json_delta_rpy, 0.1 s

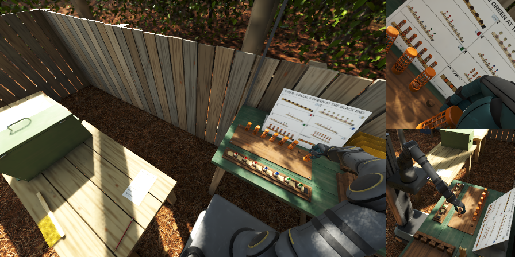R 597 -167 122, 4 0 -100, 100 -1 4, 17, tips 13 24 104, 20 54 105, 5 54 105. Base. Camera 5 198 725, 54 33 -77, 52 -86 0

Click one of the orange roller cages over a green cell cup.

{"arm": {"position": {"x": -22.3, "y": 0.2, "z": 0.4}, "grip": 0.03}}
